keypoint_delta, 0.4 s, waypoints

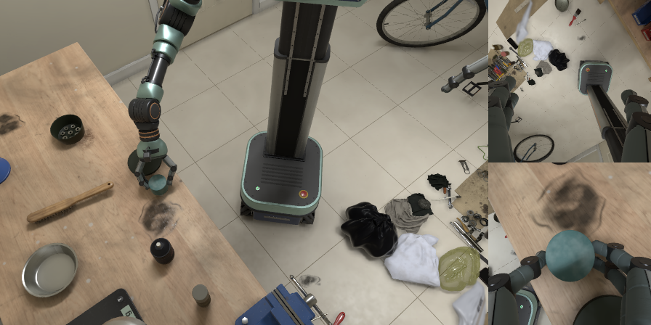R -273 1027 539, 7 81 -58, -99 0 -12, 51, tips 0 -34 145, 12 34 146, -12 34 147. L 506 584 524, 0 100 0, -99 0 14, 126, tips 0 75 145, 12 -74 147, -12 -74 147. Camera 1948, 0 86 51, 100 0 0

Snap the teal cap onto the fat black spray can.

R525451445459501487488501512t500504499i500496500m500497500 L500500500500500500500500500
